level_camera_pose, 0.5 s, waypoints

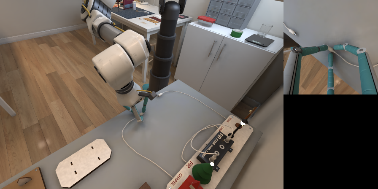R 17 457 358, 27 93 24, -69 36 -62, 19, tips 0 -16 199, 14 8 200, -14 8 200. Base. Camera 473, 3 70 72, 100 -5 0
R504614339527593524431536438019t500500500i500500500m500500500 B500500500

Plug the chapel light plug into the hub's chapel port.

R505615340527593524430536438019t500499501i498499500m501499500
